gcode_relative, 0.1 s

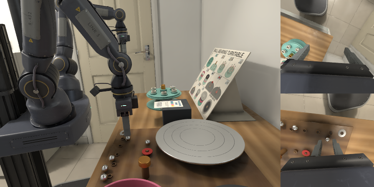R 324 -300 51, 0 1 -100, 10 100 1, 33. L 402 263 267, 0 0 -100, 0 100 0, 110. Base. Camera 282 -843 329, 17 95 -28, 98 -20 -8

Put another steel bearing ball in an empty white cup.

T1 G91 G1 X-0.3 Y0.1 Z-4.4
